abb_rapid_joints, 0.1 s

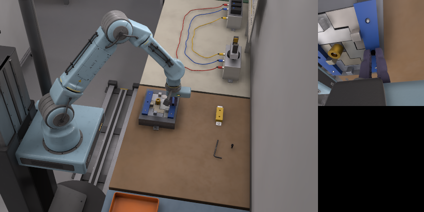R joints -38 37 -11 107 0 43 -84, 488 253 914, 0 0 -100, 100 6 0, 9. Torso joints 530. Base. Camera 611 -1035 2163, -10 71 -70, 99 16 2
MoveAbsJ [-38.1,37.2,-10.6,106.8,-0.4,43.1,-83.6], vmax, fine, tool0;
g_MoveTo 8.7;
Set_torso [530.0];
Set_base [0.0,0.0,0.0];

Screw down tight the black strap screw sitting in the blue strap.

MoveAbsJ [-45.1,38.3,-20.1,106.8,8.2,44.6,-61.4], vmax, fine, tool0;
g_MoveTo 0.3;
Set_base [0.0,-0.1,0.0];
